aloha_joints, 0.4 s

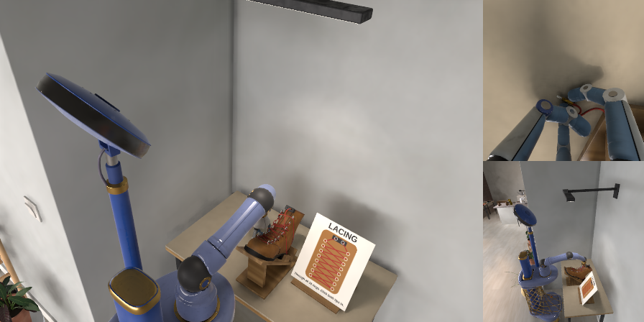R joints 8 66 33 78 140 -49 -32, 596 115 801, -2 0 -100, -36 -93 0, 24, tips 0 27 99, 14 8 133, -14 8 133. Torso joints 579. Base. Camera -517 -618 2174, 65 50 -57, 62 -79 2
[0.134, 1.153, 0.568, 1.360, 2.435, -0.851, -0.566, 0.17, 0.000, 0.027, 0.099, 0.014, 0.008, 0.133, -0.014, 0.008, 0.133, 0.579, 0.000, 0.000, 0.000]

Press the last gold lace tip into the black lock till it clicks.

[0.151, 1.140, 0.568, 1.390, 2.431, -0.838, -0.567, 0.17, 0.000, 0.027, 0.099, 0.014, 0.008, 0.133, -0.015, 0.008, 0.133, 0.579, 0.000, 0.000, 0.000]
